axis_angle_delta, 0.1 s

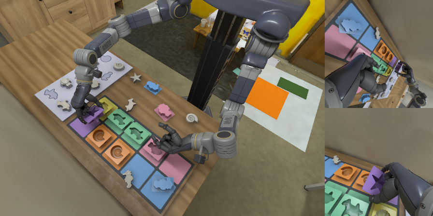R 683 -188 117, -1 44 -90, 100 0 -1, 50, tips 16 2 125, 15 89 125, 6 45 63, -10 43 56, -22 42 51. L 590 96 189, 0 -100 0, -50 0 87, 35, tips 15 -13 124, 15 -81 126, 6 -43 74, -10 -41 66, -21 -40 59. Base. Camera 812 249 783, -45 -30 -84, -63 78 6

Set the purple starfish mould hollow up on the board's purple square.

right position: 1.5 -2.4 -1.0; rotation: -1.00 0.01 0.00 9.5; gripper: 3.5; thumb: 0.1 1.5 0.1; index: 0.1 -1.4 0.0; middle: 0.0 0.0 0.0; ring: 0.0 0.0 0.0; little: 0.0 0.0 0.0
left position: 0.0 0.0 0.0; gripper: 3.5; thumb: 0.0 0.0 0.0; index: 0.0 0.0 0.0; middle: 0.0 0.0 0.0; ring: 0.0 0.0 0.0; little: 0.0 0.0 0.0
